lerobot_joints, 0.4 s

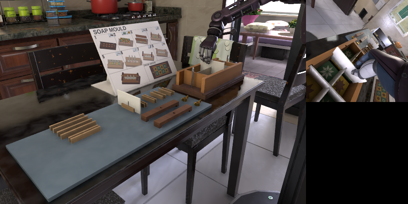R joints 87 129 -117 99 132 -52 -95, 152 -493 871, 4 -2 -100, 79 62 2, 0, tips 14 34 104, 17 45 105, 7 43 105, -11 41 101, -23 41 92. Torso joints 672. Base. Camera 719 471 1166, -27 -87 -42, -96 30 -1
{"j1.pos": 87.2, "j2.pos": 128.9, "j3.pos": -117.3, "j4.pos": 98.7, "j5.pos": 131.9, "j6.pos": -51.9, "j7.pos": -94.8, "grip.pos": 0, "thumb_x.pos": 13.6, "thumb_y.pos": 33.6, "thumb_z.pos": 104.3, "index_x.pos": 17.1, "index_y.pos": 44.8, "index_z.pos": 105.3, "middle_x.pos": 6.7, "middle_y.pos": 43.5, "middle_z.pos": 105.2, "ring_x.pos": -10.7, "ring_y.pos": 41.4, "ring_z.pos": 101.2, "little_x.pos": -23.2, "little_y.pos": 40.8, "little_z.pos": 92.1, "t1.pos": 672.2, "forward.pos": 0.0, "left.pos": 0.0, "turn_left.pos": 0.0}

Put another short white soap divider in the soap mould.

{"j1.pos": 91.1, "j2.pos": 127.4, "j3.pos": -123.6, "j4.pos": 96.1, "j5.pos": 131.9, "j6.pos": -49.7, "j7.pos": -97.5, "grip.pos": 0, "thumb_x.pos": 15.6, "thumb_y.pos": 56.3, "thumb_z.pos": 92.9, "index_x.pos": 16.3, "index_y.pos": 31.6, "index_z.pos": 98.9, "middle_x.pos": 4.7, "middle_y.pos": 35.4, "middle_z.pos": 100.6, "ring_x.pos": -9.5, "ring_y.pos": 38.6, "ring_z.pos": 100.6, "little_x.pos": -23.3, "little_y.pos": 40.7, "little_z.pos": 92.2, "t1.pos": 672.3, "forward.pos": 0.0, "left.pos": -0.1, "turn_left.pos": 0.0}
